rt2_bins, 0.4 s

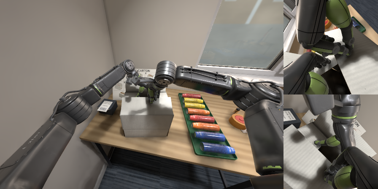R 490 -88 279, -5 -2 -100, 99 11 -5, 0, tips 15 38 125, 21 47 124, 4 47 124, -13 51 122, -28 53 110. L 563 -74 237, 0 0 -100, 5 100 0, 96, tips 13 17 120, 21 -104 125, 3 -107 125, -13 -107 122, -28 -104 102. Base. Head -5 38. Camera 110 -8 619, 79 -6 -61, -8 -100 0

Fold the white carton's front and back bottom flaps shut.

0 127 101 105 130 102 152 255 127 127 127 128 128 128 128 128 128 128 128 128 128 128 128 128 128 128 128 128 128 1 128 128 128 128 128 128 128 128 128 128 128 128 128 128 128 128 128 128 128 128
